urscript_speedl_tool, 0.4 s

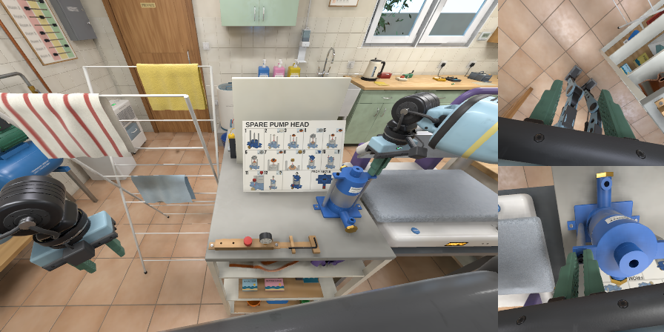R 411 371 416, 0 100 0, -99 0 -16, 8. L -338 426 168, 1 100 1, 80 -1 60, 48. Base. Head -8 40. Camera 567, 0 64 77, 100 0 0

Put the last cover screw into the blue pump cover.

speedl(in_tool([0.000, 0.000, -0.001, 0.00, -0.01, 1.89]), a=5) # right
rq_move(255) # right
speedl(in_tool([0.000, 0.000, 0.000, 0.00, 0.00, 0.00]), a=5) # left
rq_move(143) # left
set_base([0.000, 0.000, 0.000])
set_head([0.00, 0.00])
